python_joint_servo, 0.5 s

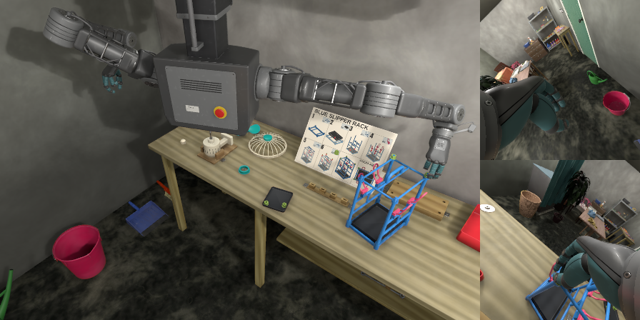R joints 71 111 -100 67 -93 99 -33, 50 -821 295, 0 -1 -100, -98 22 0, 3, tips 17 39 123, 23 56 125, 6 57 124, -10 43 56. L joints 43 144 -54 140 108 -101 166, 113 522 453, -1 1 -100, 95 -30 -1, 26, tips 15 -26 124, 24 -68 126, 6 -67 125, -10 -40 66. Torso joints 516. Base. Camera -968 -420 1078, 74 25 -63, 29 -96 -3
right.servo_j([1.242, 1.931, -1.737, 1.163, -1.624, 1.724, -0.571])
right.gripper.move(0.003)
right.move_thumb(0.017, 0.039, 0.123)
right.move_index(0.023, 0.056, 0.125)
right.move_middle(0.006, 0.057, 0.124)
right.move_ring(-0.010, 0.043, 0.056)
left.servo_j([0.742, 2.520, -0.943, 2.448, 1.882, -1.759, 2.894])
left.gripper.move(0.026)
left.move_thumb(0.015, -0.026, 0.124)
left.move_index(0.024, -0.068, 0.126)
left.move_middle(0.006, -0.067, 0.125)
left.move_ring(-0.010, -0.040, 0.066)
torso.move(0.516)
base.move(0.000, 0.000, 0.000)

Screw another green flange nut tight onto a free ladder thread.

right.servo_j([1.241, 1.932, -1.738, 1.163, -1.624, 1.724, -0.571])
right.gripper.move(0.012)
right.move_thumb(0.015, 0.032, 0.124)
right.move_index(0.024, 0.062, 0.125)
right.move_middle(0.006, 0.063, 0.125)
right.move_ring(-0.010, 0.041, 0.062)
left.gripper.move(0.027)
left.move_thumb(0.015, -0.025, 0.124)
left.move_middle(0.006, -0.068, 0.125)
left.move_ring(-0.010, -0.041, 0.065)
